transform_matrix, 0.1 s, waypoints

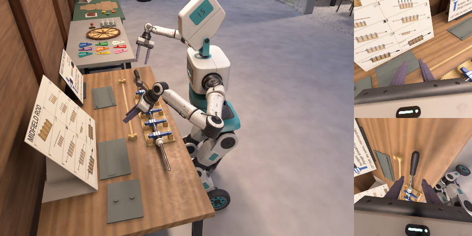R 434 -475 145, 30 54 -79, -90 -12 -42, 62. L 523 300 183, 69 -19 -70, -26 -96 0, 41. Base. Camera 405 1458 994, -10 -80 -59, -99 13 -2
right matrix: 0.322 -0.899 0.296 0.434 -0.833 -0.121 0.540 -0.475 -0.449 -0.421 -0.788 0.145; gripper: 0.062
left matrix: 0.676 -0.263 0.688 0.523 -0.186 -0.965 -0.186 0.300 0.713 -0.002 -0.702 0.183; gripper: 0.041
base: 0.000 0.000 0.000

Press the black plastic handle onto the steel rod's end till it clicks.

right matrix: 0.331 -0.896 0.297 0.413 -0.829 -0.125 0.546 -0.477 -0.452 -0.426 -0.784 0.188
left matrix: 0.686 -0.259 0.680 0.523 -0.181 -0.966 -0.186 0.300 0.705 0.004 -0.709 0.182
